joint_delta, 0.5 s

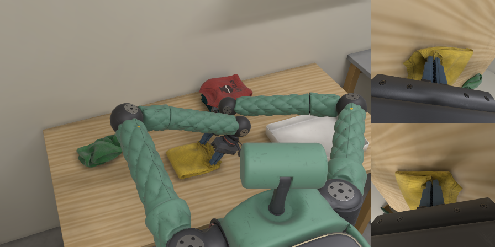R joints 86 47 -98 107 103 -52 -128, 751 -89 34, 0 55 -84, 0 -84 -55, 3. L joints 99 7 -112 104 96 -100 94, 620 -82 36, 0 54 -84, 0 84 54, 3. Torso joints 588. Base. Camera -457 446 1389, 68 -25 -68, -36 -93 -1

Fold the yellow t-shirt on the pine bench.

R500500501500501499499525 L500500500499501499499525 B500500500
